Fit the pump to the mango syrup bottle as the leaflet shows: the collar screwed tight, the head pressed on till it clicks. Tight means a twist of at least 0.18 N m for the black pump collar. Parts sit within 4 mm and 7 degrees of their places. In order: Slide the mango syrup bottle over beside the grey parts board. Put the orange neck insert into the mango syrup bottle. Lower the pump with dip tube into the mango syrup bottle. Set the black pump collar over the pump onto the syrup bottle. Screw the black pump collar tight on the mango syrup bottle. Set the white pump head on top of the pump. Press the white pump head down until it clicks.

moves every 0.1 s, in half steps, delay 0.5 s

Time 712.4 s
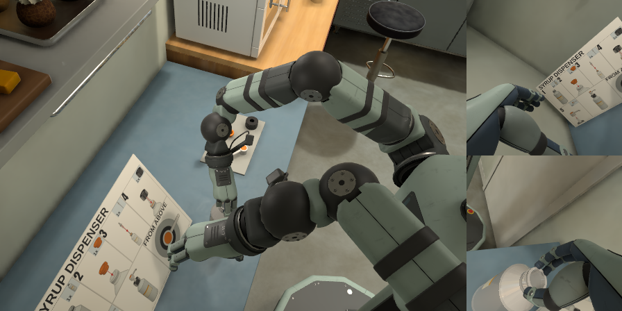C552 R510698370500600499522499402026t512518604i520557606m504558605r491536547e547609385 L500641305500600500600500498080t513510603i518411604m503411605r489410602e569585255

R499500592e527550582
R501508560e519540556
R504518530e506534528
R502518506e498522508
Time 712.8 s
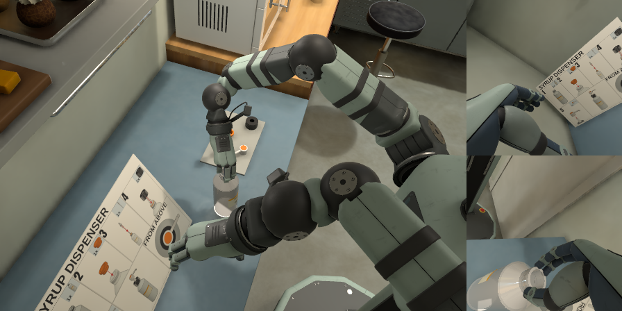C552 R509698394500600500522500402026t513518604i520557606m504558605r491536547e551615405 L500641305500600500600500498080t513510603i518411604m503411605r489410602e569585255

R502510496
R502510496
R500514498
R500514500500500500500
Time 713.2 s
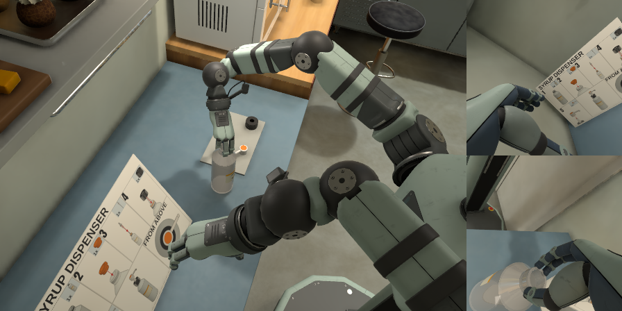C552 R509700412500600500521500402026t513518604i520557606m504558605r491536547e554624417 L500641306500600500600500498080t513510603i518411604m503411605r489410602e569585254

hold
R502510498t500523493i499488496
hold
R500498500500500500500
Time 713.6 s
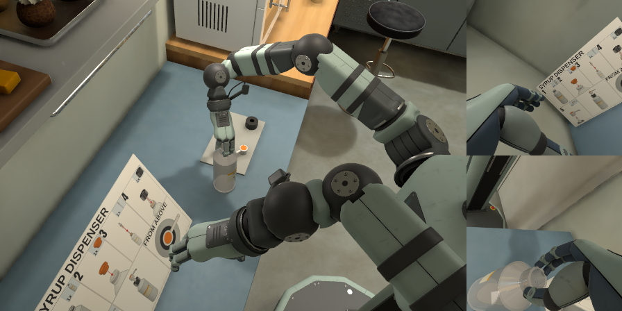C552 R509702412500600500522500402026t513518604i520557606m504557605r491536547e554625417 L500641305500600500600500498080t513510603i518411604m503411605r489410602e568585255

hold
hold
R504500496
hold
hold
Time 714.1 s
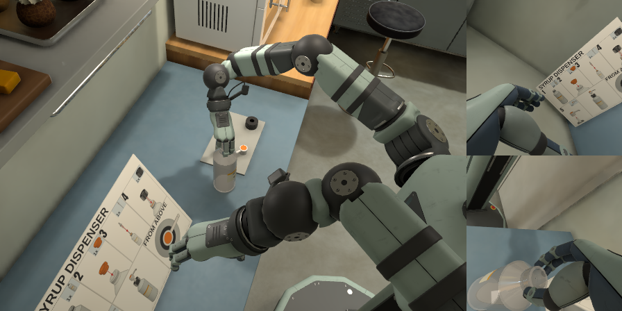C552 R509702412500600500522500402026t513518604i521557605m504557604r491536547e554625418 L500641305500600500600500498080t513510603i518411604m503411605r489410602e568585255

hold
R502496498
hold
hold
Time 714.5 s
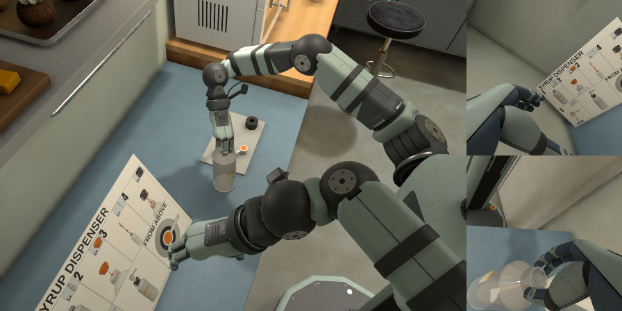C552 R508702412500600500522500402026t512518604i521556605m504557605r491536547e554625418 L500641305500600500600500498080t513510603i518411604m503411605r489410602e569585255

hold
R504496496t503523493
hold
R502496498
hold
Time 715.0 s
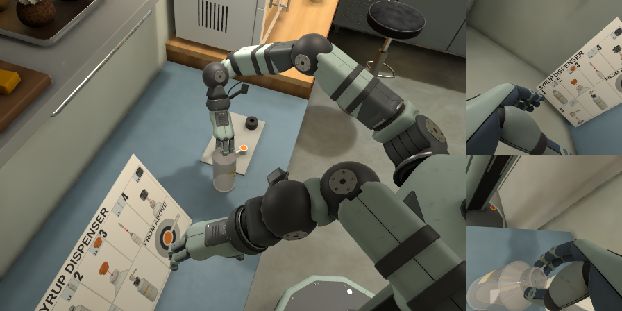C552 R508702413500600500522500402026t512518604i521556605m504558605r491536547e555624418 L500641306500600500600500498080t513510603i518411604m503411605r489410602e569585255

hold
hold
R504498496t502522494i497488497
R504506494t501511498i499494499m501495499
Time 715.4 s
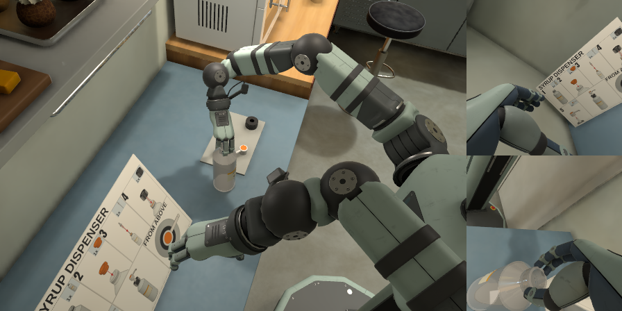C552 R508702412500600500522500402026t512518604i521556605m504558605r491536547e555624418 L500641305500600500600500498080t513510603i518411604m503411605r489410602e569585255

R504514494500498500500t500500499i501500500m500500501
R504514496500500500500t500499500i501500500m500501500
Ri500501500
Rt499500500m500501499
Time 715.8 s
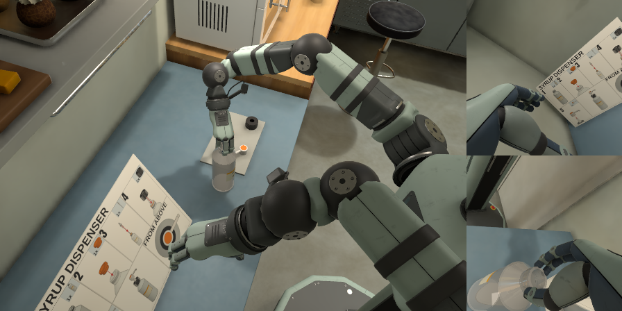C552 R508702413500600500522500402026t512518604i520557605m504558605r491536547e555624418 L500641306500600500600500498080t513510603i518411604m503411605r489410602e569585254

R502494496t500499500i500502500m500502500
R504474498500512500500t500496500i500506499m500506500r500500501
R506452506500530500500t500493500i499511499m500509500r500499504
R508434526502548500500t500491500i499512500m500511500r500498505
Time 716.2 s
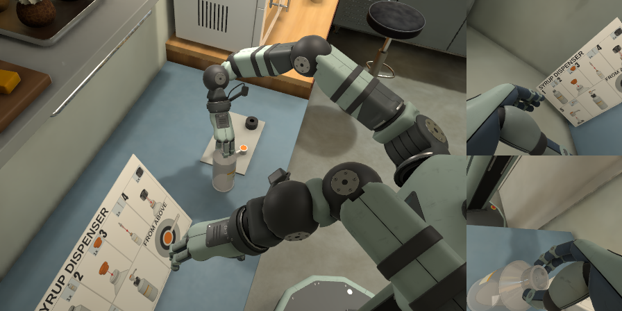C552 R509704412500600500522500402030t512515604i521558606m505558605r491536547e554626417 L500641305500600500600500498080t513510603i518411604m503411605r489410602e569585255

R510426550502560500500i499509500m500509500r500498506
R511430572500566500500
R511440586500570500500t501498500r500500503
R511458594500570500500m501501500
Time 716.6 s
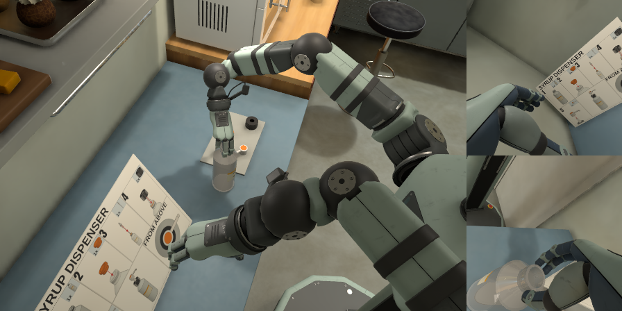C552 R508699413500600500512500401040t512512604i521564605m505564605r491536548e556621417 L500641305500600500600500498080t513510603i518411604m503411605r489410602e569585255

R513474598500570500500
R513492602500570500500
R513508600502574500500
R511534588502580500500
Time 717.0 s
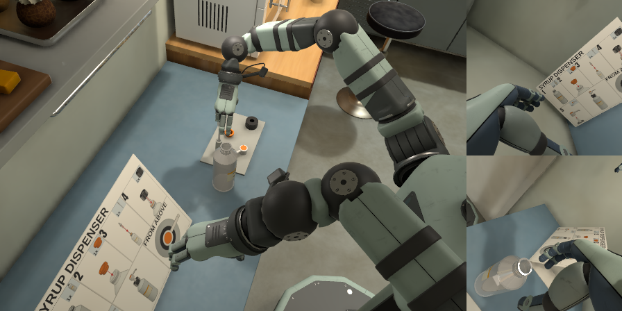C552 R510685427500600500466500406055t512505604i520573605m505573605r491534554e568610422 L500641305500600500600500498080t513510603i518411604m503411605r489410602e569585255

R511560576502586500500
R507584554500584500500
R506598534502580500500
R504604518502576498500
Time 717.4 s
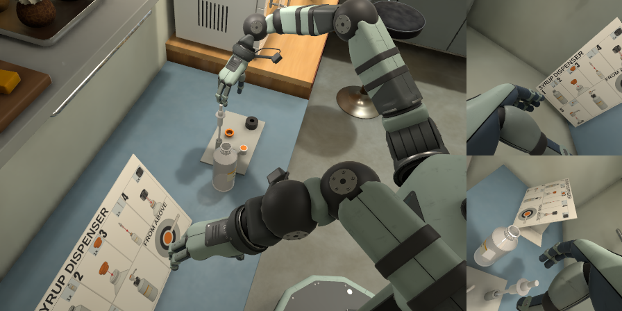C552 R512683449500600500424500435056t513505604i520573605m506573605r491534555e577608428 L500641306500600500600500498080t513510603i518411604m503411605r489410602e569585255

R504606508502572500500
R502606504502568500500
R502606502502566500500
R502598502502562500500
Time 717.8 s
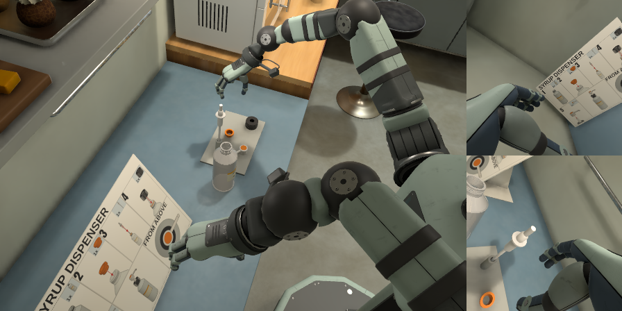C552 R514699462500600499400500491056t513505604i520573605m506573605r491534555e576609428 L500641305500600500600500498080t513510603i518411604m503411605r489410602e569585254

R504586500502554500500
R502562500500540500500
R500538500500526502500
R502518498500514500500
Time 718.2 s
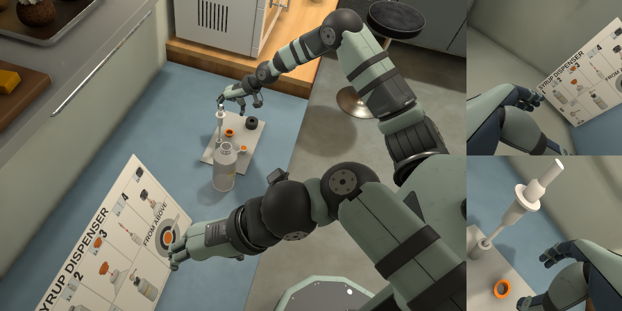C552 R514722464500600500409500541056t513505604i520573605m506573605r491534555e568618428 L500641305500600500600500498080t513510603i518411604m503411605r489410602e569585255

hold
hold
hold
hold
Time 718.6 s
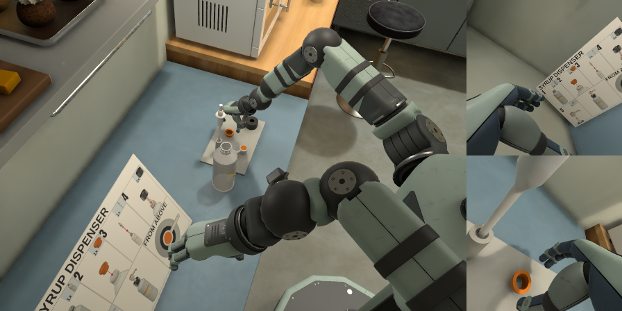C552 R514737464500600500425500566056t513505604i520573605m506573605r491534555e562628427 L500641305500600500600500498080t513510603i518411604m503411605r489410602e569585255

hold
hold
R500496498
hold
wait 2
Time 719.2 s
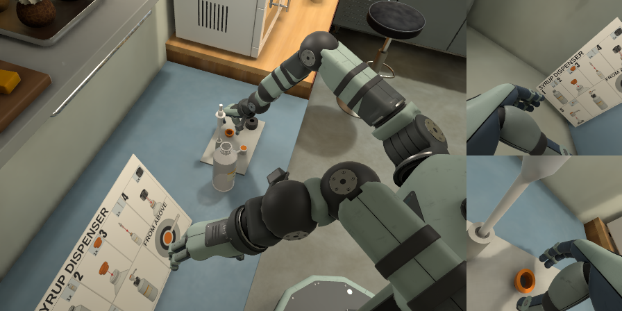C552 R514738464500600500427501568056t513505604i520573605m506573605r491534555e561628426 L500641305500600500600500498080t513510603i518411604m503411605r489410602e569585255

R502508496t500504500i500495500m500497500
R502520494t500505500i500494500m500495500
R502524496t500505500i500494500
R500522496t500505500i500495500m500495500
R502512498t500505500i500495500m500495500
Ri500495500m500495500
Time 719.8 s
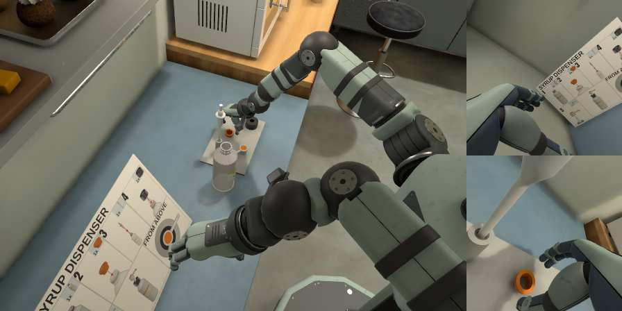C552 R514738464500600500427500568054t513505604i520572605m506573605r491534555e561629426 L500641305500600500600500498080t513510603i518411604m503411605r489410602e569585255

Rt500504500i500496500m500495500
Rt500504500i500496500m500496500
Rt500504500i500496500m500496500
Rt500504500i500496500m500496500
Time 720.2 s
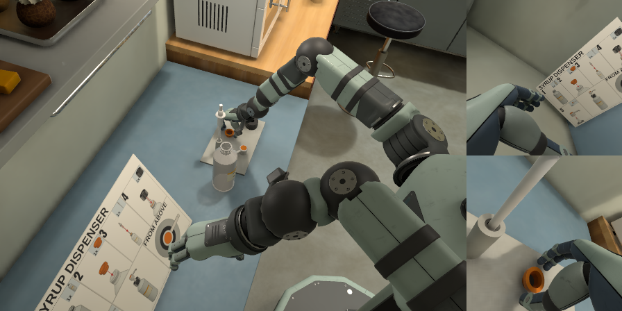C552 R514743464500600500427501568041t513512604i520565605m506566605r491534555e559633426 L500641306500600500600500498080t513510603i518411604m503411605r489410602e569585255

Rt500504500i500496500m500496500
Rt500499500i500501500m500495500
Rt500503500i500499500m500499500
Rt500510498i499497499m500498499r500500499
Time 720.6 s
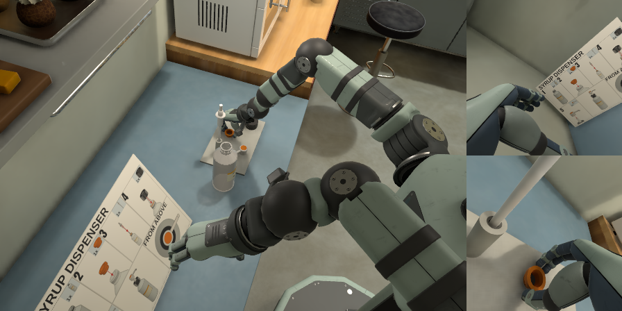C552 R514743464500600500427500568031t513516605i520560605m506561605r491534555e559633426 L500641305500600500600500498080t513510603i518411604m503411605r489410602e569585255

Rt501515497i499494499m499496498r500500497
Rt500511498i499495499m499496498
Ri500494499m500495498r500500498
R502494496r500500498
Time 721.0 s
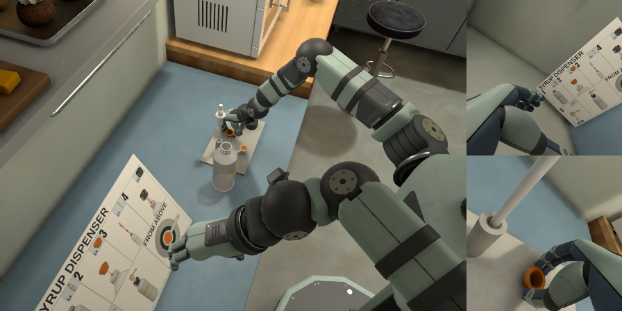C552 R514743464500600500427501568030t513516605i520559605m506557605r491534555e560633426 L500641305500600500600500498080t513510603i518411604m503411605r489410602e569585255

R504474492500496502500t501511498m500495499r500500498
R510452486502492502500
R522428474502490500500i499494499r500500498
R532414458500486500500t501512497r500501498
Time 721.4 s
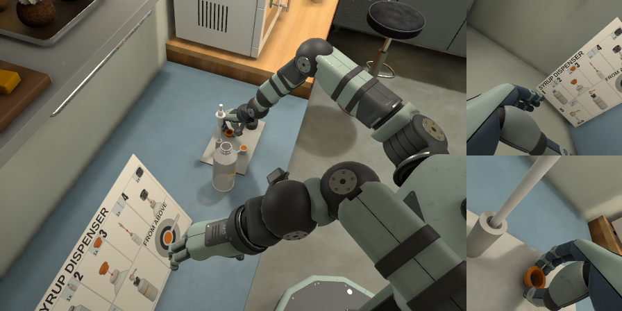C552 R514743464500600500427501568027t513518604i520558605m505558605r491534552e560633426 L500641305500600500600500498080t513510603i518411604m503411605r489410602e569585255

R538406450500484500500t501513497i499493498m500494498r500501498e546406488
R543408448500484500500t501514497m500493498r500501498
R541406446500484500500i499492498
R537406446500484498500r500501499
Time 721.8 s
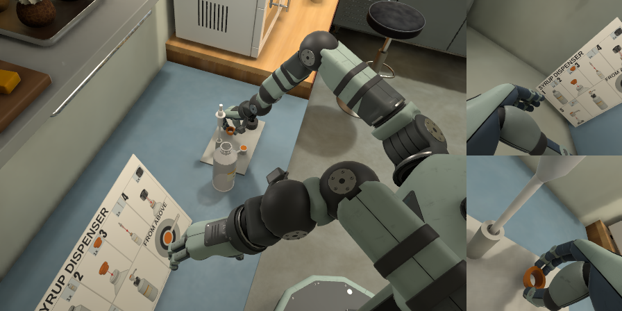C552 R516734461500600500424500565027t513518604i520558605m505558605r491534550e562624426 L500641306500600500600500498080t513510603i518411604m503411605r489410602e569585255

R529408440500482498500
R519412432498482500500
R499424422498480500500e515440424
R479438416500480500500e493454416
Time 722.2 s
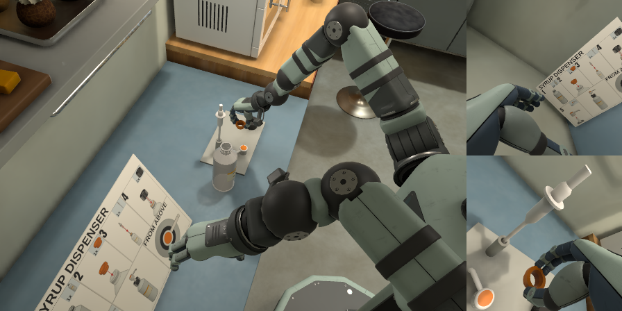C552 R524715451499600500417499555027t513518604i520558605m505558605r491535547e573604422 L500641305500600500600500498080t513510603i518411604m503411605r489410602e569585255

R453462412500480498500
R435480413500482500500
R431494425500486500500
R439500433498486500500
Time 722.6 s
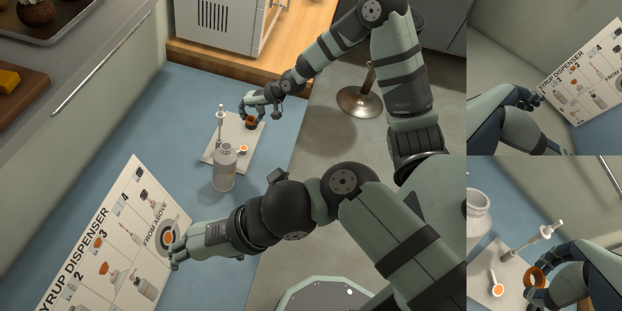C552 R527697437499600500410500544027t513518604i520558605m505558605r491536547e581588409 L500641305500600500600500498080t513510603i518411604m503411605r489410602e568585255

R456506452500490500500
R476510472500492502500
R492508488
hold
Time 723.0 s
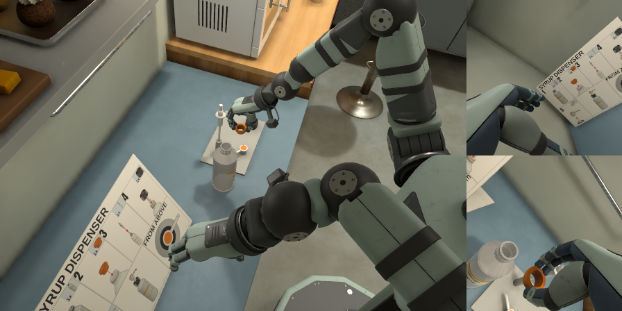C552 R515692419500600500405500532027t513518604i520558605m505558605r491536547e575585396 L500641305500600500600500498080t513510603i518411604m503411605r489410602e568585255

R502500500
hold
hold
Rt502515496
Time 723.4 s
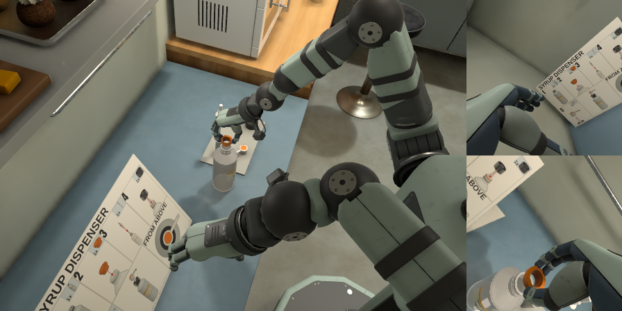C552 R509694412500600500403500526027t513518604i520558605m505558605r491536547e570587393 L500641305500600500600500498080t513510603i518411604m503411605r489410602e569585255

R502502500
R504508504502500500500
R506514504502500502500
R504516502
R504518500
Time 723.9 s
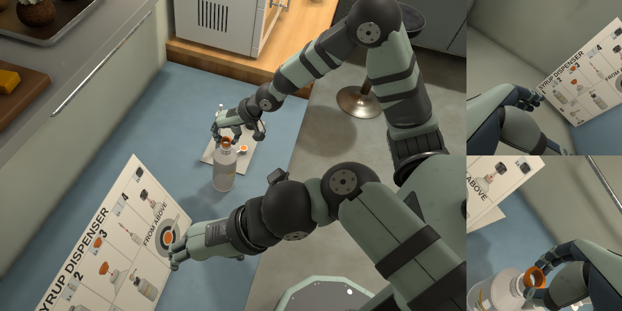C552 R508694412500600500403500526027t513518604i520558605m505558605r491536547e570588393 L500641305500600500600500498080t513510603i518411604m503411605r489410602e569585255

R502518500
R502512498
hold
R502500498
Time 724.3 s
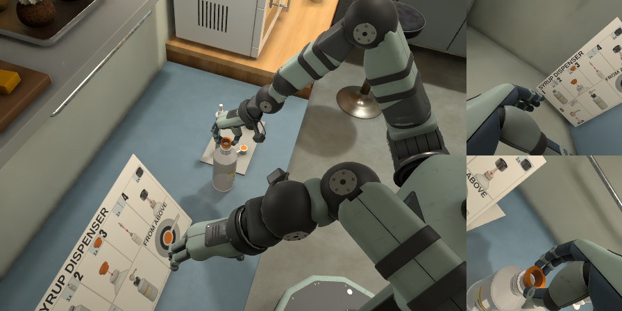C552 R509697413499600501403499526027t513519604i520558605m505558605r491536547e568589395 L500641305500600500600500498080t513510603i518411604m503411605r489410602e569585255

hold
R502498498
Rt501507499i499496499m500496499
R502498498500498500500t500499500i500499500m500499500
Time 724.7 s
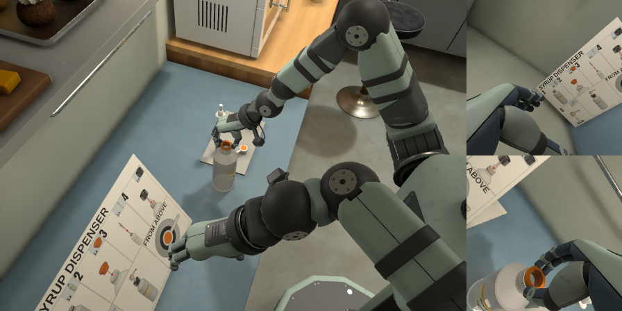C552 R509700413499600501403499526027t513519604i520558605m505558605r491536547e567591395 L500641305500600500600500498080t513510603i518411604m503411605r489410602e569585255

Ri500501500m500501500
R502496500500500500500
R502484502500504500500t500500499i500501500m500501500
R500464504500510500500t500499500i500501500m500501500
R500448520500514500500t500495500i500505500m500505500
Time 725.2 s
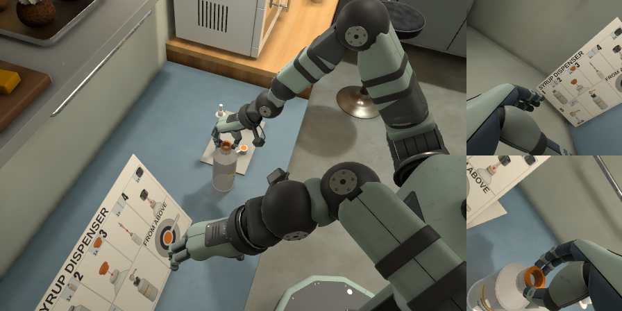C552 R509700413499600501403499526028t513518604i520558605m505558605r491536547e567591396 L500641305500600500600500498080t513510603i518411604m503411605r489410602e569585255

R496436546500518500500t500493501i500508500m500508500r500499504
R493442574500522500500t500496500
R491460592500524498500r500499504
R489476598500522498500r500499504
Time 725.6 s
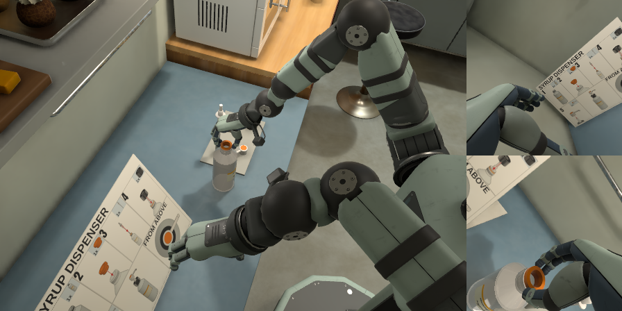C552 R509698414499600500404499527031t513516604i520560605m505559606r491536547e568589394 L500641305500600500600500498080t513510603i518411604m503411605r489410602e569585255

R489484592500520500500r500499504
R493496570500518500500
R500512540500514500500r500500502
R502516514500508500500r500500501
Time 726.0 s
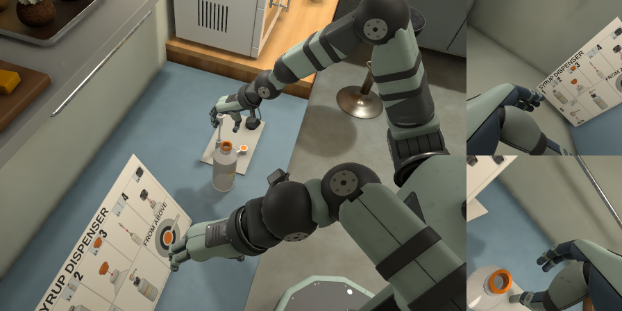C552 R507686425499600500408499540044t513511604i520567605m505567606r491535550e574586396 L500641305500600500600500498080t513510603i518411604m503411605r489410602e569585255

hold
R502500498
hold
hold
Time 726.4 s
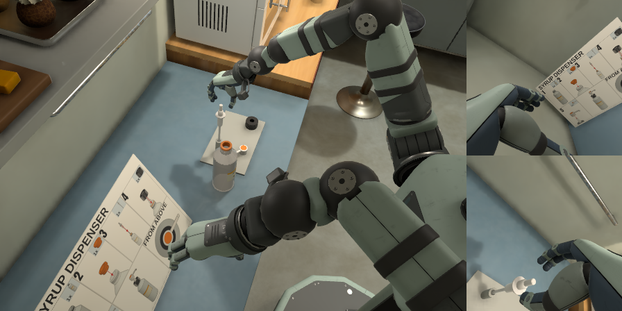C552 R505684443500600500415500553044t513511604i520568605m505567606r492534555e572590402 L500641306500600500600500498080t513510603i518411604m503411605r489410602e569585255

hold
R496514500t500502500i500498500m500498500
R492532502502502500500t500505500i500495500m500494500
R494542502
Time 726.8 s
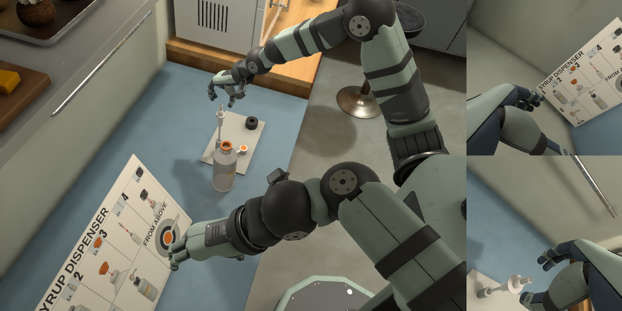C552 R505686444500600500416500555044t513511604i520568605m505567606r492534555e571591402 L500641305500600500600500498080t513510603i518411604m503411605r489410602e569585255

R498544500t499505500i500495500m500494500
R502538498i500494500m500494500
R504528498t500503500i500494500m500494500
R504514498t500503500i500494500m500494500
Rt500504500i500494500m500494500
